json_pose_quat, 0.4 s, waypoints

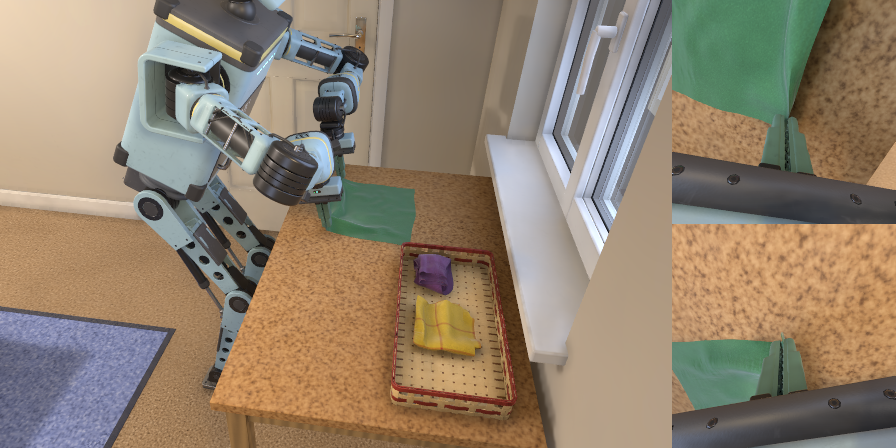R 351 -162 791, 20 1 -98, -98 -1 -20, 2. L 351 100 792, 20 0 -98, -98 -1 -20, 2. Base. Camera 527 -1273 1561, -11 82 -57, 99 15 2
{"right": {"position": [0.351, -0.162, 0.791], "rotation": [0.074, -0.707, 0.700, -0.066], "gripper": 0.002}, "left": {"position": [0.351, 0.100, 0.792], "rotation": [0.072, -0.707, 0.700, -0.071], "gripper": 0.002}, "base": [0.000, 0.000, 0.000]}

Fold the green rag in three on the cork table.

{"right": {"position": [0.324, -0.162, 0.774], "rotation": [0.077, -0.707, 0.700, -0.071], "gripper": 0.004}, "left": {"position": [0.325, 0.100, 0.774], "rotation": [0.075, -0.706, 0.700, -0.075]}}
